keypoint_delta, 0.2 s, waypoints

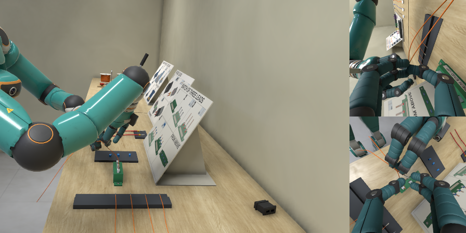R -161 304 969, -31 83 47, 37 -36 86, 10, tips 0 -13 145, 12 14 146, -12 12 146. L -192 309 959, 54 25 -80, 1 95 30, 0, tips 0 7 130, 12 -5 131, -12 -4 131. Base. Camera 435, 2 22 98, 100 -9 0

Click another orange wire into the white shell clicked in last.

R501499500498502496501498504t500500500i500499500m500500500 L500500500t500495497i500504498m500504498 B500500500
